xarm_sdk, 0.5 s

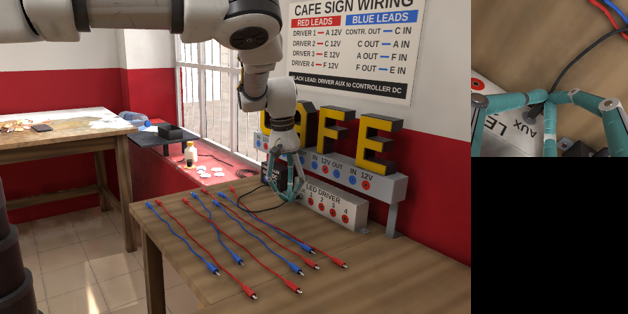R 693 -137 27, 16 0 -99, -8 100 -1, 0, tips 0 -9 199, 2 2 199, -4 3 197. Base. Camera 54 -809 433, 54 78 -30, 82 -57 0
arm.set_servo_cartesian([693.0, -137.5, 26.8, -179.4, 9.1, -175.4])
arm.set_gripper_position(0)
arm.move_thumb(0.0, -9.3, 198.7)
arm.move_index(2.1, 2.3, 199.4)
arm.move_middle(-4.4, 3.5, 196.8)
base.move(0.0, 0.0, 0.0)

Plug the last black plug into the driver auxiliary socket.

arm.set_servo_cartesian([709.5, -139.0, 29.5, -178.3, 15.6, -175.6])
arm.set_gripper_position(292)
arm.move_thumb(0.0, 25.7, 180.7)
arm.move_index(-40.9, -23.7, 169.4)
arm.move_middle(32.3, -18.4, 173.0)
base.move(0.2, -0.1, 0.0)
